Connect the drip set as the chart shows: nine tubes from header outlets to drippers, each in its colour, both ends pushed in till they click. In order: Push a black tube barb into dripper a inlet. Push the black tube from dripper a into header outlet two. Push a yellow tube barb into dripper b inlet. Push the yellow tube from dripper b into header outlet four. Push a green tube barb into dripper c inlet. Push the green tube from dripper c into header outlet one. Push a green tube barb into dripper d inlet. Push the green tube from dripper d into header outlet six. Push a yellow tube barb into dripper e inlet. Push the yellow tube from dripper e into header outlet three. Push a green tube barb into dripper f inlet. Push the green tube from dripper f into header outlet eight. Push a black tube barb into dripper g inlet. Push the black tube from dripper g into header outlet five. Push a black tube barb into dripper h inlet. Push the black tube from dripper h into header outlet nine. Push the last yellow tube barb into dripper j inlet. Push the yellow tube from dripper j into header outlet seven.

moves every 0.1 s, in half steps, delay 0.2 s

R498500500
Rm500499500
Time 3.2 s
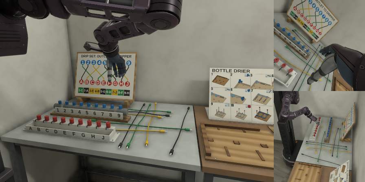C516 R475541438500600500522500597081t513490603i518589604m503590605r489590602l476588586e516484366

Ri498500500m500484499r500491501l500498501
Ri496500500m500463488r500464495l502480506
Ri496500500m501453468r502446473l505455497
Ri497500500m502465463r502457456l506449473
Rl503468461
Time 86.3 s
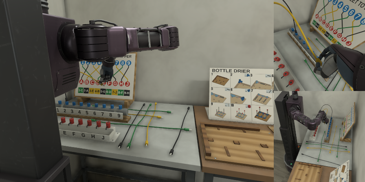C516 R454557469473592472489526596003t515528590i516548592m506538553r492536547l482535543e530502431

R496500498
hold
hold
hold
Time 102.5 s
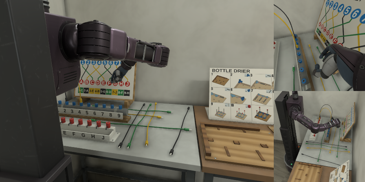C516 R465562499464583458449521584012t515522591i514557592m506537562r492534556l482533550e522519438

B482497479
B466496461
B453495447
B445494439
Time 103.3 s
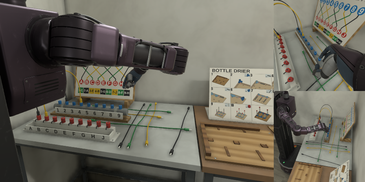C516 R488561454455584468471520594012t515522591i514557592m506537562r492534556l482533550e529519386

hold
hold
hold
hold
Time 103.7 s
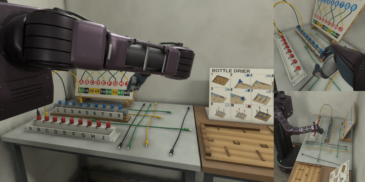C516 R490562450454583469474520594012t515522591i514557592m506537562r492534556l482533550e528519377

hold
hold
hold
hold
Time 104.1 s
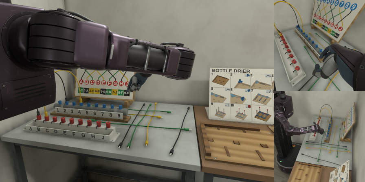C516 R490562450454583469474520594012t515522591i514557592m506537562r492534556l482533550e528519377

R528508496503504486500
R558518490504508472500
R571522490506510466500
R571524490506510464500
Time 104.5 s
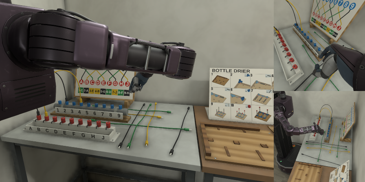C516 R498565449464589472480522595012t515522591i514557592m506537562r492534556l482533550e530518374

R570526492508510463500
R570524492508510463500
R572524492506512464500
R570524490506512466500e509492485
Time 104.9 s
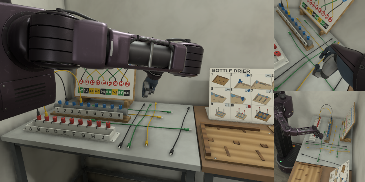C516 R514571448486597479492520598012t515522591i514557592m506537562r492534556l482533550e533516369

R570524492506510464500e509490481
R570526492506510464500
R570526492506510464500
R570526492508510463500
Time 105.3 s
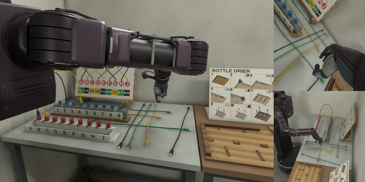C516 R528576447507598482503517598012t515522591i514557592m506537562r492534556l482533550e534515366

R570526492508510463500
R570526492506510466500
R572528492506510464500
R570528492506510464500
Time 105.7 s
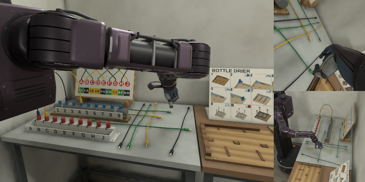C516 R546582445532594486515510598012t515522591i514557592m506537562r492534556l482533550e535517364

R562536492506510468500
R554544493506510472500
R538554496505506480500e485534513
R522560497503504486500e483532517
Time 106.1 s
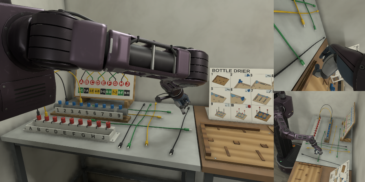C516 R558588444549586486523502597012t515522591i514557592m506537562r492534556l482533550e533523365

R508546500e485526513
R500526500500500498500
R498510500
R498506498
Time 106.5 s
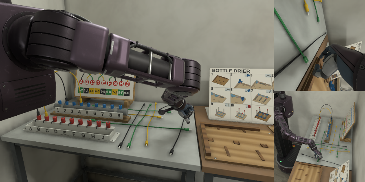C516 R562598444554583486524500597012t515522591i514557592m506537562r492534556l482533550e530528368

R498502498
hold
hold
hold
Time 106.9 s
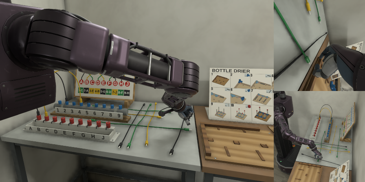C516 R562599443554583486524500597012t515522591i514557592m506537562r492534556l482533550e530529368

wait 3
R490526499500498498500
R484550499
R486550499500498500500
R492532500
R496518500
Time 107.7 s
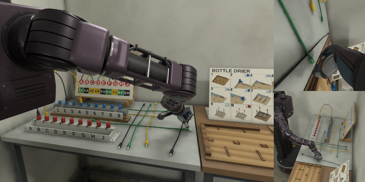C516 R560605443555583487523500597012t515522591i514557592m506537562r492534556l482533550e527534369

R498510500
hold
hold
Rt500505500i500495500
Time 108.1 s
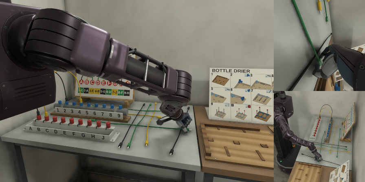C516 R560609444555583487523500597012t515522590i514557591m506537562r492534556l482533550e526536370

hold
hold
Ri500495500
hold
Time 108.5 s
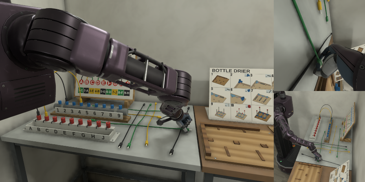C516 R560609444555583487523500597006t514526590i515553591m506537562r492534556l482533550e526536370

Rt500501500i500495500
Rt500499499i500498499
Rt501505497i501494497m500500498r500500498l500500499
Rt501510495i502490494m500500497l500500498
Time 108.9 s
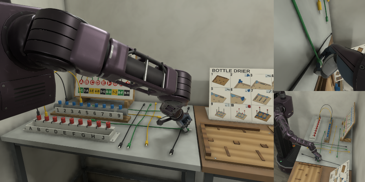C516 R560609444555583487523500597004t514527590i515550592m506537562r492534556l482533550e526536370

Ri502491495r500500497
Rt501507497i502493496m500500497l501500498
Rt501503499i501497498r500500498l501500498
Rt500504499i500495498m500500497r500500498
